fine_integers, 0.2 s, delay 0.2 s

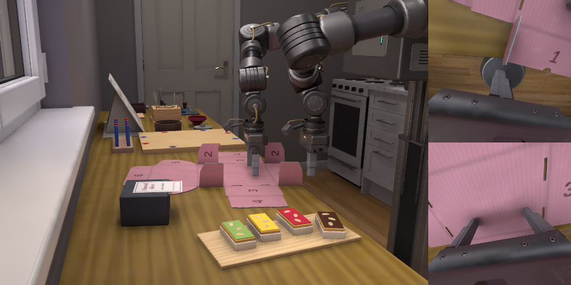R 475 -43 819, 0 0 -100, -6 -100 0, 100. L 330 103 844, 0 0 -100, -3 -100 0, 0. Camera 741 1196 1206, -11 -97 -23, -99 11 0
47471,-4265,81876,-31395,880,13,9966,32973,10308,84404,-31403,541,40,0

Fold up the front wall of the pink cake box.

47519,-4259,80584,-31397,880,-11,9926,34210,10227,84700,-31413,542,47,15
